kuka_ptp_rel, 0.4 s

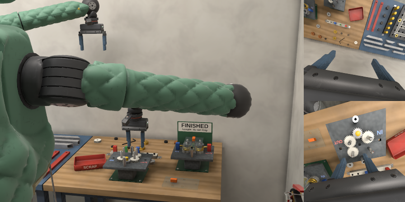R joints 67 61 -85 120 72 -82 61, 633 -290 134, 0 0 -100, 1 100 0, 51. L joints 102 18 -85 73 -82 101 -124, 900 -17 540, 0 0 -100, 0 100 0, 110. Torso joints 838. Base. Camera -766 -656 718, 95 19 -26, 19 -98 -3

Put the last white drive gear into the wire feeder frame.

R: PTP_REL {A1 0.67, A2 -9.24, A3 0.91, A4 -8.13, A5 0.18, A6 -1.78, A7 0.61}
L: PTP_REL {A1 0.00, A2 -0.07, A3 -0.01, A4 -0.10, A5 -0.01, A6 0.01, A7 -0.03}
SET_base({forward 0.0, left 0.0, turn_left -0.02})
